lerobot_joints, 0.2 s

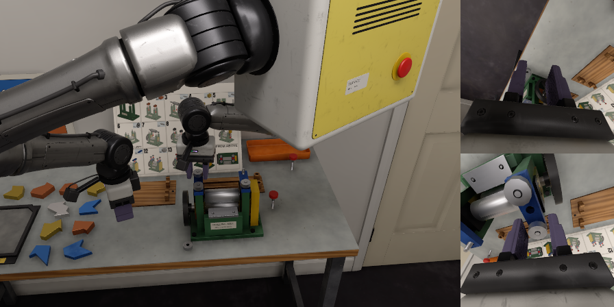R joints 23 0 -67 95 22 -104 111, 318 97 178, 0 0 -100, 64 77 0, 32. L joints 52 69 -102 125 47 -62 -35, 286 325 189, 0 0 -100, 97 -23 0, 31. Torso joints 702. Base. Camera -422 521 830, 66 -48 -57, -59 -81 -1
{"right_j1.pos": 23.3, "right_j2.pos": -0.3, "right_j3.pos": -66.8, "right_j4.pos": 94.9, "right_j5.pos": 21.9, "right_j6.pos": -103.8, "right_j7.pos": 110.5, "right_grip.pos": 35, "left_j1.pos": 51.7, "left_j2.pos": 69.2, "left_j3.pos": -102.0, "left_j4.pos": 124.8, "left_j5.pos": 47.2, "left_j6.pos": -61.6, "left_j7.pos": -34.8, "left_grip.pos": 33, "t1.pos": 702.5, "forward.pos": 0.0, "left.pos": 0.0, "turn_left.pos": 0.0}

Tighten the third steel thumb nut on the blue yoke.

{"right_j1.pos": 26.7, "right_j2.pos": 1.2, "right_j3.pos": -70.8, "right_j4.pos": 94.9, "right_j5.pos": 26.1, "right_j6.pos": -102.0, "right_j7.pos": 99.9, "right_grip.pos": 35, "left_j1.pos": 51.6, "left_j2.pos": 69.2, "left_j3.pos": -102.1, "left_j4.pos": 124.8, "left_j5.pos": 47.1, "left_j6.pos": -61.5, "left_j7.pos": -34.8, "left_grip.pos": 33, "t1.pos": 703.3, "forward.pos": 0.0, "left.pos": -0.2, "turn_left.pos": 0.0}
